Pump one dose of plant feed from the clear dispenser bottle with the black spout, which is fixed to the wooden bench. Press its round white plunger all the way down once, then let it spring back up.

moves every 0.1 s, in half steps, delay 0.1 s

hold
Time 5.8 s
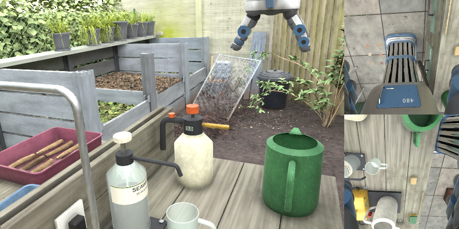C519 R551516413500600500592500460114t500428616i515570617m485570617e621435432 L609529276500600500408500540115t500572616i515429617m485429617e668438309

Rt500505503i500497501m500497501
Rt500527508i499485506m500485506
Rt500552506i498469508m500469508
Rt500570493i497459506m500459506
Rt500561485
hold
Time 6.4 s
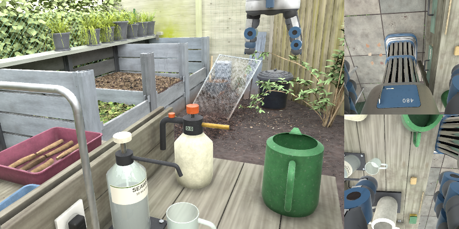C519 R551516413500600500592500460058t500468624i514549625m485549625e621435432 L609529276500600500408500540115t500572616i515429617m485429617e668438309

Ri499489499
Ri500483496m500485497
Rt500497502i502457470m500458473
Rt500483508i503456431m500455432
Rt500475510i502483415m500486411
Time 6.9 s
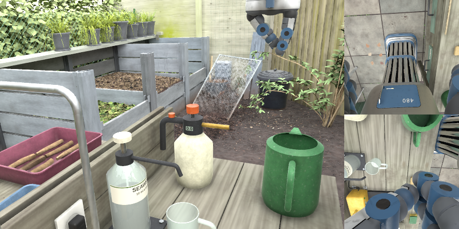C519 R551516413500600500592500460000t500507609i513516621m485517622e621435432 L609529276500600500408500540115t500572616i515429617m485429617e668438309

Ri497502422m503506422
Ri497519449m504520450
Rt500494501i499517477m501517479
Rt500496500m500516482
Rt500496500
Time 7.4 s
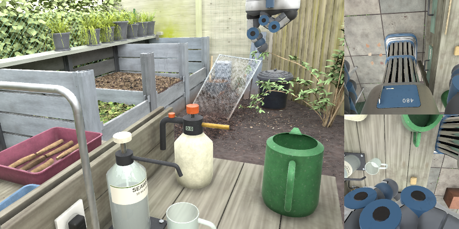C519 R551516413500600500592500460000t500484619i515488551m485488551e621435432 L609529276500600500408500540115t500572616i515429617m485429617e668438309

R490500499
R472502496
R447506494
R422510491500502500500
R408512490
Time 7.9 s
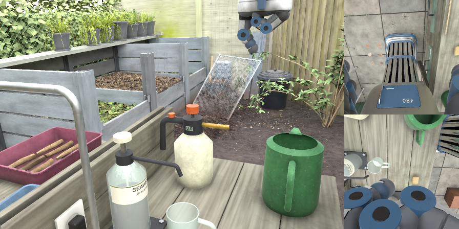C519 R545517412500600500592500460000t500480618i515488551m485488550e614433430 L609529276500600500408500540115t500572616i515429617m485429617e668438309

R402514488500502500500
R417512489
R441508492
R459506496
R463506497499502502500
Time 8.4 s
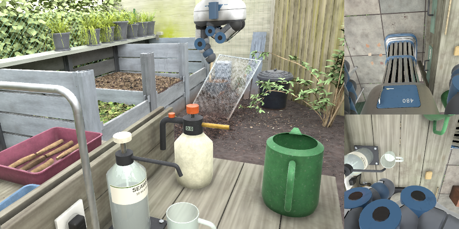C519 R522520409501600500591499458000t500480619i515488551m485488550e591431417 L608529275500600500408500540115t500572616i515429617m485429617e668438309

R461506497
R455506495e465516502
R449508494e464536547
R446512496e458550559
R444512497e453552549
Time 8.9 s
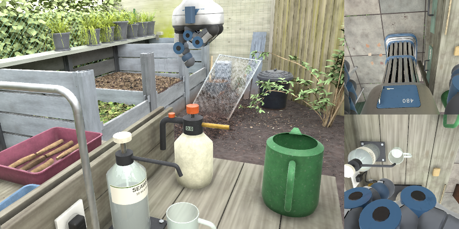C519 R510522408500600500591500458000t500480619i515488551m485488550e580435415 L609529275500600500408500540115t500572616i515429617m485429617e668438309

R428516493499502502500
R409522487 L501500498
R400526483502502501500
R400528488502502501500
R406530490
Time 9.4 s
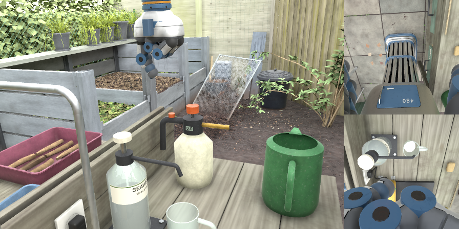C519 R488527406500600500590500456000t500480619i515488551m485488550e561454424 L609529275500600500408500540115t500572616i515429617m485429617e668438309

R415530489499502502500
R433526491
R455518495
R477508498
hold
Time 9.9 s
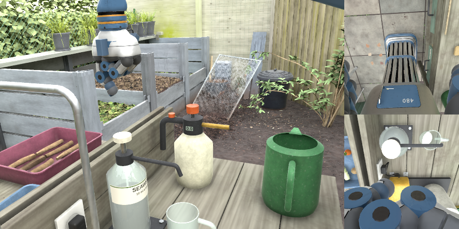C519 R468535403500600500589499455000t500480619i515488551m485488550e544476415 L609529275500600500408500540115t500572616i515429617m485429617e668438309

hold
hold
hold
hold
R505524510
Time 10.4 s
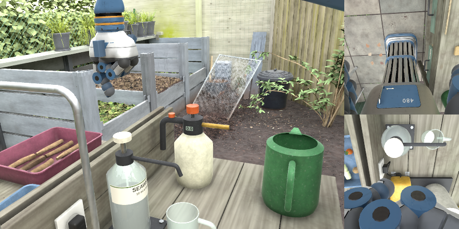C519 R467535404500600500589500455000t500480619i515488551m485488550e543476415 L609529276500600500408500540115t500572616i515429617m485429617e668438309

R510552519
R511572523
R510582520e500522517
R507580515e498526512
R506566508
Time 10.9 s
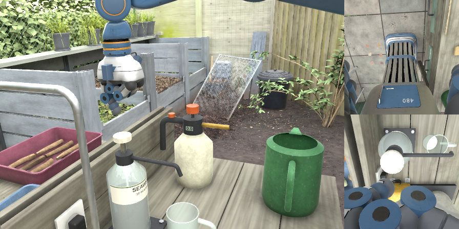C519 R469550408500600500589500455000t500480619i515488551m485488550e544480419 L609529276500600500408500540115t500572616i515429617m485429617e668438309

R503550503
R502536501
R500532500
R502536501501500498500t500500501e496530505
R502540501e495536507
